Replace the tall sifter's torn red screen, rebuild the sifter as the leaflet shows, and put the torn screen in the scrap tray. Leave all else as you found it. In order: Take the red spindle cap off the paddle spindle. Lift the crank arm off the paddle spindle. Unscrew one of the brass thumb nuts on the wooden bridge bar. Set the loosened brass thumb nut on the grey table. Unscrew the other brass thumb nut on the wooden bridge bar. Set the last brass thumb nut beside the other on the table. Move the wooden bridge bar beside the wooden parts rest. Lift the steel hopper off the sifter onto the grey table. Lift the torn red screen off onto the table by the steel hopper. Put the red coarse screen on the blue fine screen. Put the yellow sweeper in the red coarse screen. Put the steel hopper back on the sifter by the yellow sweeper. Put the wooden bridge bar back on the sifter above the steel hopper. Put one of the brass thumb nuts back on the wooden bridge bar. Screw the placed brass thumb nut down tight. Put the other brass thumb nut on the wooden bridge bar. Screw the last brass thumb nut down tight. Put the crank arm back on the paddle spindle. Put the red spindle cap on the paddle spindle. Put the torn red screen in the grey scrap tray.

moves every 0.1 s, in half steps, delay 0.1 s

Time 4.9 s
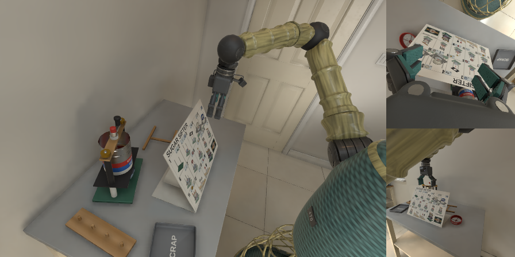C538 R536599409500600501476501403112e636532475

hold
R501496498
R501490498e500490500
R500482500e500482500
R498474499e500472500
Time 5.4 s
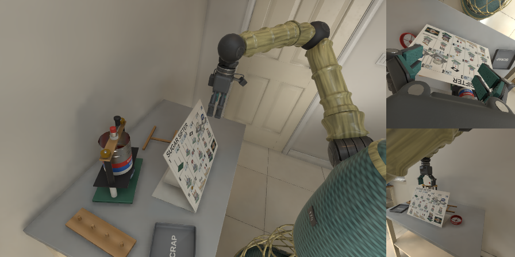C538 R537598409500600501476501403112e637531475

R499466497e500466500
R501456498e500460500
R501450498e503456499
R500450500e501456498
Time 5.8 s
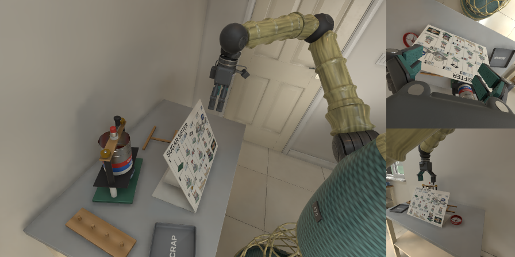C538 R536589409500600500476501403112e637524475

R500454500e501456498
R500458500e500458500
R501458498e500458500
R501458498e500458500
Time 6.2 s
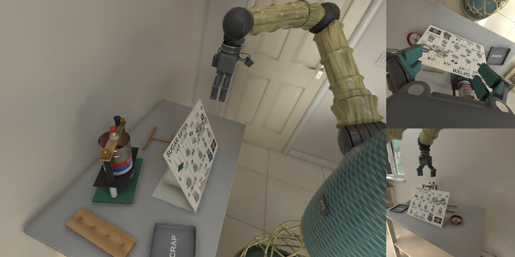C538 R536579409500600500476501403112e637514475

R501460498e500458500
R501460498e500460500
R500460500e500460500
R498460499e500460500
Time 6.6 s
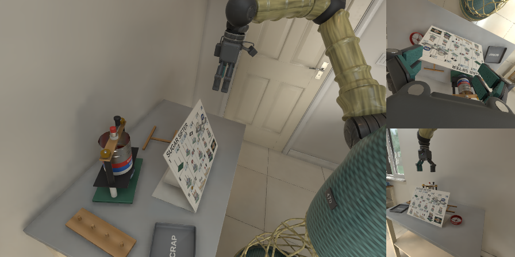C538 R537570409500600501476501403112e637505475

R499462497e498460499
R501458498e500460500
R501458498e500460500
R500460500e500460500
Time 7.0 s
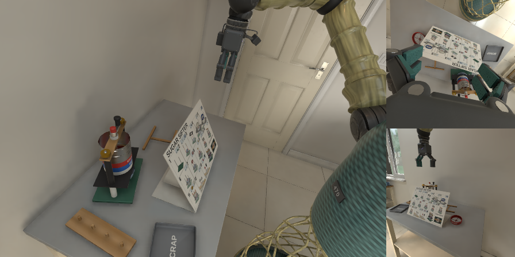C538 R536562409500600501476501403112e637497475

R500460500e500460500
R501458498e500460500
R501460498e500460500
R501460498e500460500
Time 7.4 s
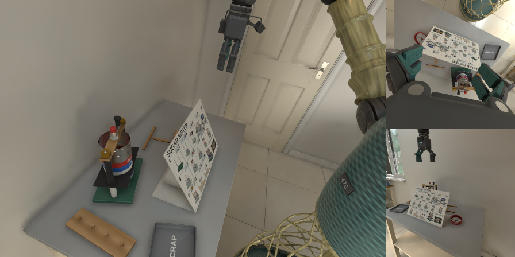C538 R536553409500600501476501403112e637488475

R500460500e500460500
R500460500e500460500
R501462498e498460499
R499460497e498460499
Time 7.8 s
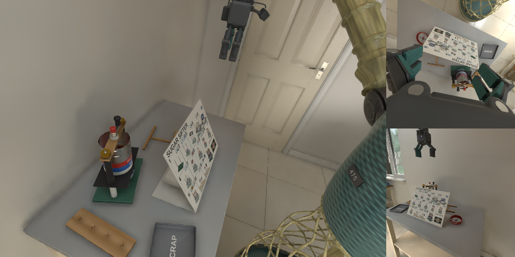C538 R537544409500600501476501403112e637479475

R499460497e498460499
R501460498e500460500
R501458498e500458500
R500460500e499460502
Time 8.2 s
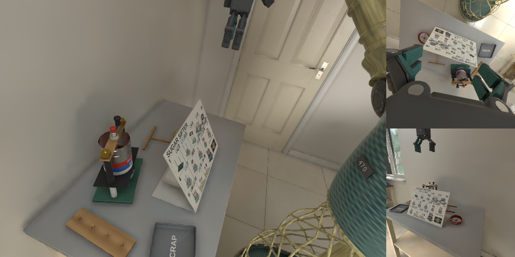C538 R536536409500600501476501403112e637471475

R500466500e497462501
R501476498e497468501
R501484498e499482502
hold
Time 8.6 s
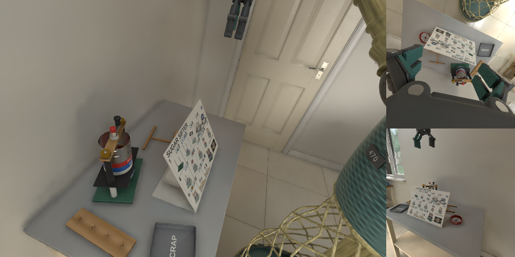C538 R537530409500600501476501403112e637463475

hold
R498498499
hold
hold
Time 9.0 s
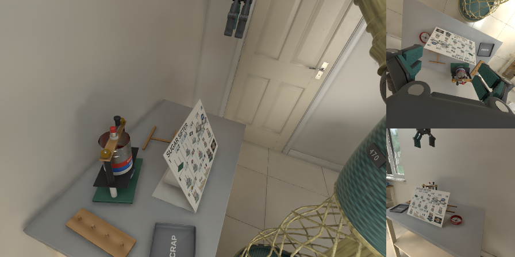C538 R536529409500600501476501403112e636462475

B501500500
B509500500
B523500500
B535500500
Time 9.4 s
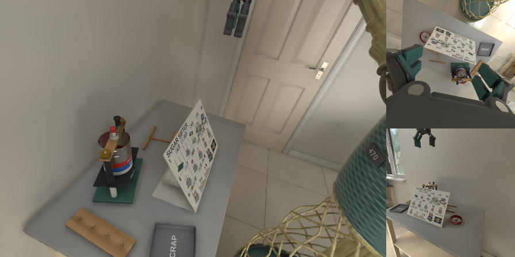C538 R535528409500600501476501403112e635462475

B538500500
B533500500
B519500500
hold
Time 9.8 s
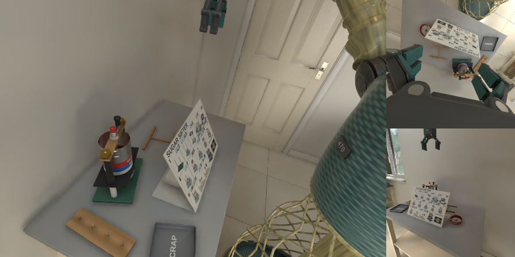C538 R518530413501600500476501403112e621462479

hold
hold
hold
hold
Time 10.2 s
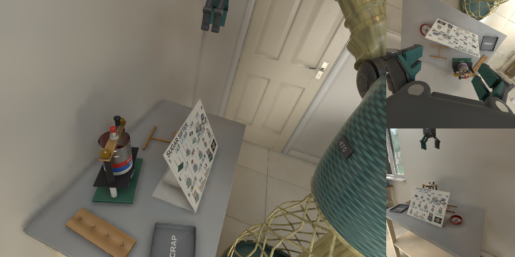C538 R519529413500600501476501403112e619462479

hold
hold
hold
hold
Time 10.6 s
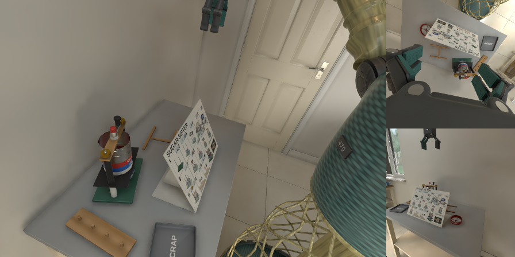C538 R520529413500600501476501403112e619462479

R491508497500496500500
R484514492500488500460
R470526484500478500460
R453540476500468500460
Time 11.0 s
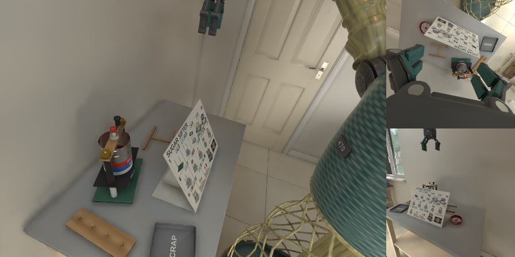C538 R517531412500600500482501402100e617462479

R437556468500456500460e423514485
R423568464500446500468e407522482
R415578459499440502500e396528476
R411578458499438502500e398534472
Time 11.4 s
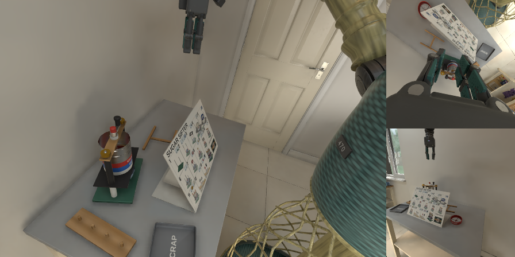C538 R502544405501600501517500401036e601464475

R411578456499438502500e398540470
R411580458499438502500e399544466
R411580458499438502500e404548466
R411580458499436504500e405554462
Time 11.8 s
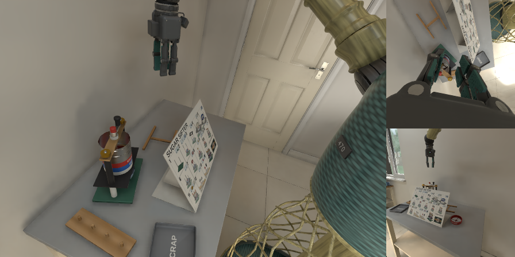C538 R483561396502600501559499419036e578472468

R411580458499436504500e410556460
R413578458499438502500e413560456
R415576459501440503500e420562454
R418572460499442504500e427562454
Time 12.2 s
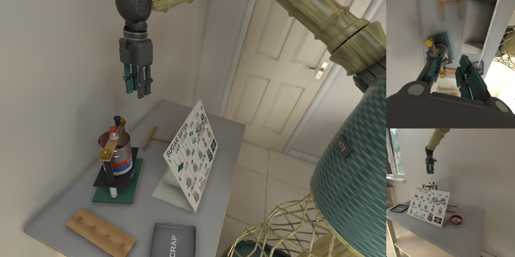C538 R464578387502600500589499455036e558484459

R430562468499450504500e440554459
R445548475499460504500e454542466
R464532482501474504500e472530478
R478518489501484503500
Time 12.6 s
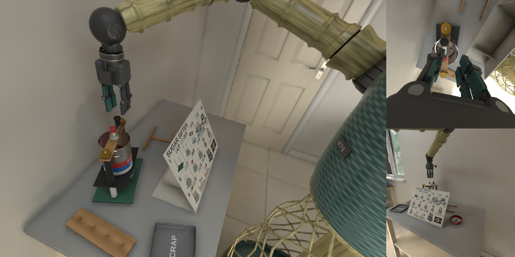C538 R450591381501600500599499488036e544496450

hold
R498502499
R500500500499500502500
hold
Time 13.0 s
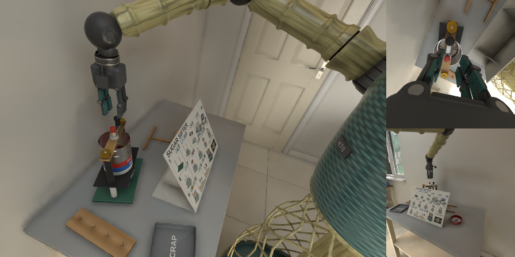C538 R448593380500600500600500492036e541499448

hold
R499506496500498500500
R496516492500494500500
R491534484500488500500
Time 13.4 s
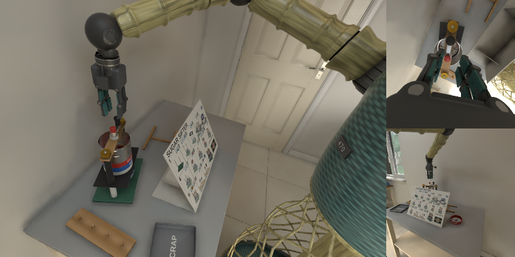C538 R448594379500600500600500494036e541499448

R488548479500482500500
R491554482500486500500e481534487
R497548491500494500500e485532493
R499536497e492520497
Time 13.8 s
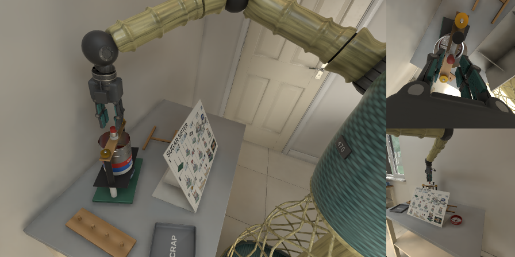C538 R446604376500600500600500504036e537504445

R500524500e496512499
R501510498e499508502
Re500502500
hold
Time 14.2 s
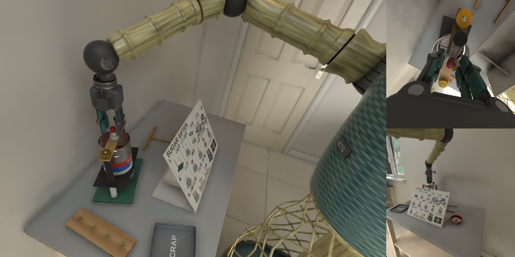C538 R446608376500600500600500504036e536508444

R500500500500498500464
hold
hold
hold
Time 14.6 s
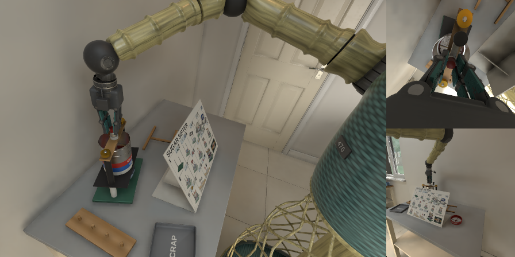C538 R446608376500600500600500505016e536508444

hold
hold
R501488498
R502476501500502500500
R505460504500508500500
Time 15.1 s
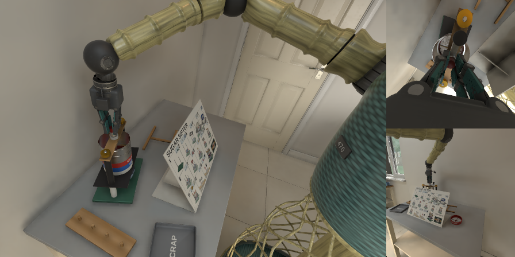C538 R446608376500600500600500505016e536507444

R513450511500516500500
R536460531500528500500e534470537
R556474554500540500500e551472557
R570504570500548500500e558480566
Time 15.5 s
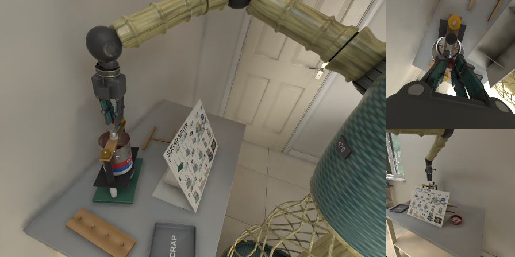C538 R450599379500600500600500492016e541501448

R575534573499554497500e557492563
R571570566499558497500e547510556
R559592556501562498500e530524542
R548610546501562498500e514534528
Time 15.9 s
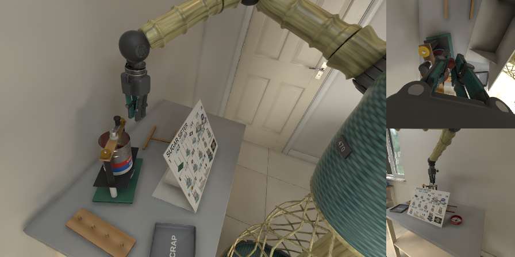C538 R465606394499600499589500454015e553499462

R539620536500562500500e499542515
R531626527500562500500e488550504
R523626520500562500500e482556498
R516628516500564500500e474560489
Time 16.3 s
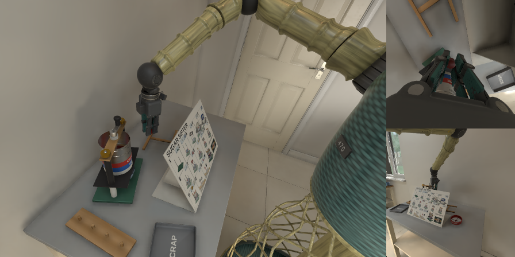C538 R474631402500600500559500419015e553508466

R511626510500562500500e472560484
R508620507500558500500e470568482
R505610504501552503500e476564484
R502592501501542503500
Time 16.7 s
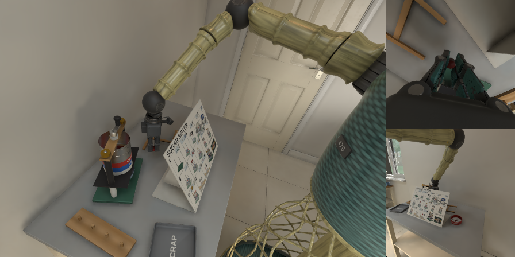C538 R477658405501600500517500401015e548522463

R501568498499528502500
R501546498500514500500
R500530500
hold
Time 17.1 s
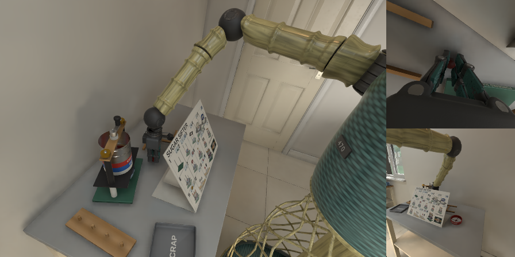C538 R477675405500600500494500400015e544531459

R500502500
hold
hold
R500500500
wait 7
R500500500500500500520
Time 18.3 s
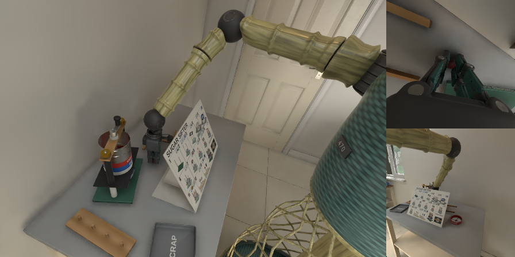C538 R477676405500600500494500400015e543532459

hold
hold
hold
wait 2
R499490497
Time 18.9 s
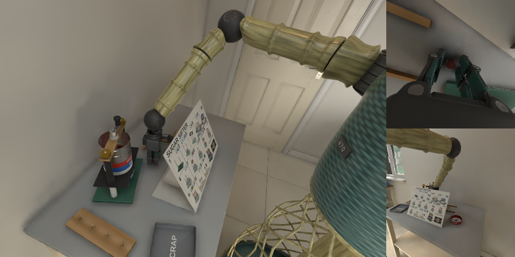C538 R477676405500600500494500400036e543532459

R499476497500498500500
R500452500500490500500
R501428498500478500503e521454520
R499402497500460500500e528442524
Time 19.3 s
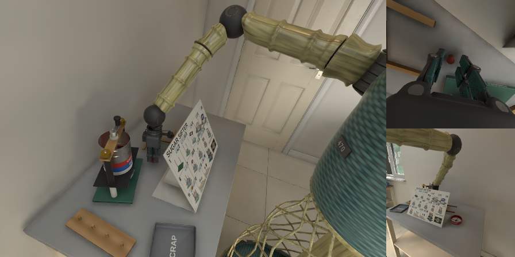C538 R477669405500600500499500400036e544528459

R497384495500446500500e530434523
R494374494500440500500e533432522
R491368491500438500500e532434517
R487368487501436498500e528440511
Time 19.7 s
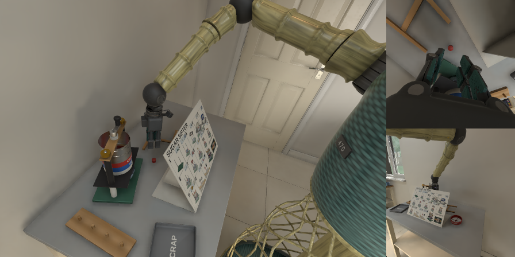C538 R476643404499600500538500408039e551514464

R483370482501436498500e523444506
R477374475501438498500e515450499
R468378468501436498500e506456489
R454388455500436500500e488464473
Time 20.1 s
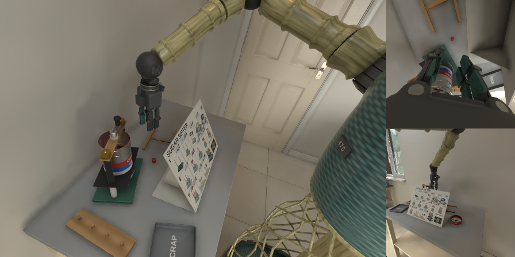C538 R473619401500600500572500431039e556502466

R441400442500438500500e471478461
R429428430501440498500e451490444
R422460425502442501500e438506433
R427486429502450501500e439520435
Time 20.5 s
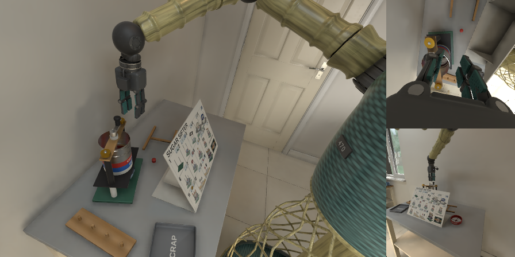C538 R459597388500600500597500476039e550496458

R439498442500460500500
R459502459499472502500
R477502475499484502500
R491500489499494502500
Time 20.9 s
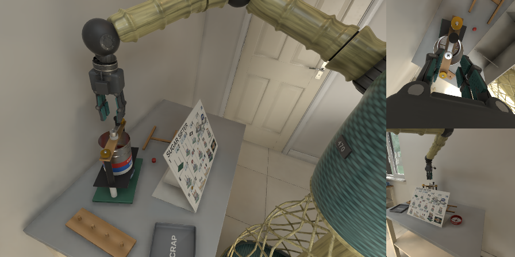C538 R448596377501600500600499502039e540500446

R497500497
hold
hold
R500516500
R500534500
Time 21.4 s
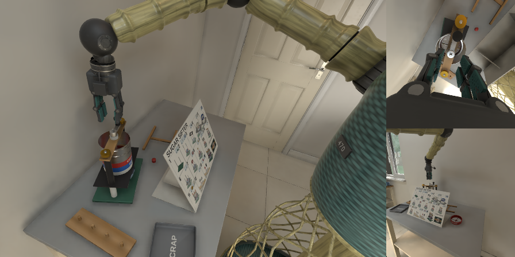C538 R446596376500600500600500504039e538501445

R500556500e488532498
R499568497e488538498
R499560497e489532496
R501540498e491520495
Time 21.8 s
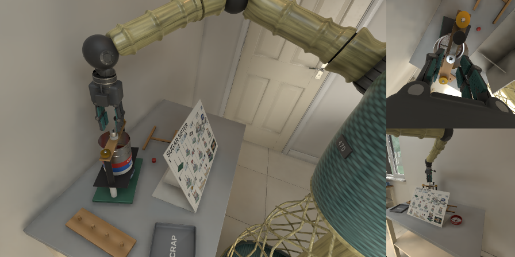C538 R446607376500600500600500504039e536506444

R501520498e496512499
hold
hold
R500498500500500500461
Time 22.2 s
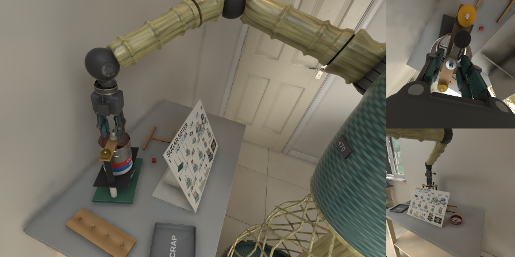C538 R446613376500600500600500504039e535510444

hold
hold
hold
hold
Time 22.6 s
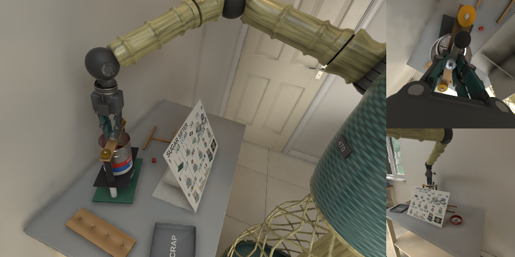C538 R446613376500600500600500504020e535509444

hold
R500490500
R500478500
R500458500
R502444501
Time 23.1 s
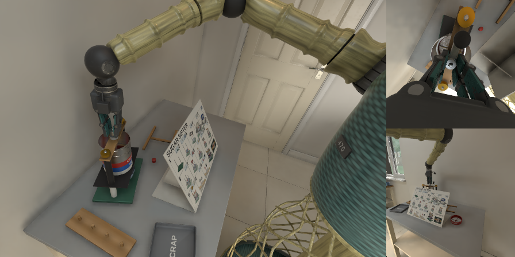C538 R446611376500600500600500504020e536508444

R506446515e516474514
R508460534e523486527
R511482563500502500500e529494539
R516498585e536500550
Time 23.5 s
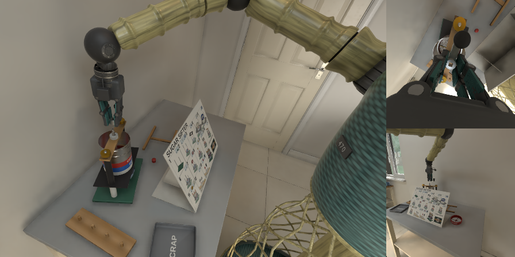C538 R447600379500600500600500504020e539503447

R520518604500502500500e545510561
R523530613501502498500e547518562
R525542616501504498500e547522560
R522546613e545526555
